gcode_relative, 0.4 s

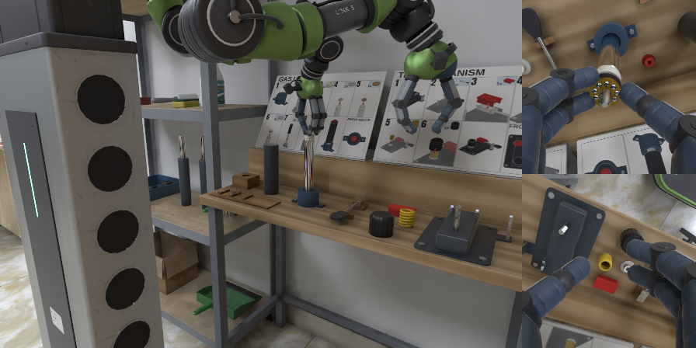R 372 -401 264, 0 0 -100, -50 86 0, 30, tips 0 -24 145, 12 23 147, -12 23 147. L 494 -71 223, -1 -3 -100, 40 92 -3, 17, tips 0 17 144, 12 -17 146, -12 -18 146. Base. Camera -339 -568 337, 75 61 -24, 63 -78 -1

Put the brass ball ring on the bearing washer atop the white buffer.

T1 G91 G1 X0.0 Y0.0 Z0.0 A0.0 B0.0 C0.0 S30.1
T2 G91 G1 X-0.2 Y0.7 Z-4.0 A0.0 B0.0 C0.0 S1.3
